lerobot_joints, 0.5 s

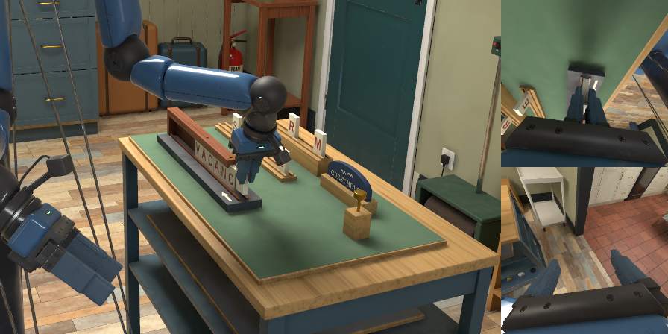R joints 60 -11 111 50 -80 91, 403 -439 223, 80 12 -58, 34 -90 28, 94. L joints -6 2 89 -16 -107 135, 387 244 96, -26 29 -92, -74 -67 0, 11. Torso joints 811. Base. Camera 793 -1176 720, -25 89 -38, 96 29 4
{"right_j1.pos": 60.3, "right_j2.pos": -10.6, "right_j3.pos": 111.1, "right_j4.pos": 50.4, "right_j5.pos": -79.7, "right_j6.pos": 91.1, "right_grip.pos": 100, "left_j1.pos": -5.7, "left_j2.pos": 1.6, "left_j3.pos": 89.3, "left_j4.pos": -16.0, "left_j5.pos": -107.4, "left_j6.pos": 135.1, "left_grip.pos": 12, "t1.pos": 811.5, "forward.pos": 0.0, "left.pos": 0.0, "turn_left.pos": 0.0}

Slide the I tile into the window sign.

{"right_j1.pos": 60.3, "right_j2.pos": -10.6, "right_j3.pos": 111.1, "right_j4.pos": 50.5, "right_j5.pos": -79.7, "right_j6.pos": 91.1, "right_grip.pos": 100, "left_j1.pos": -4.8, "left_j2.pos": 1.3, "left_j3.pos": 86.8, "left_j4.pos": -16.0, "left_j5.pos": -104.4, "left_j6.pos": 135.1, "left_grip.pos": 0, "t1.pos": 811.5, "forward.pos": 0.1, "left.pos": -0.2, "turn_left.pos": 0.0}
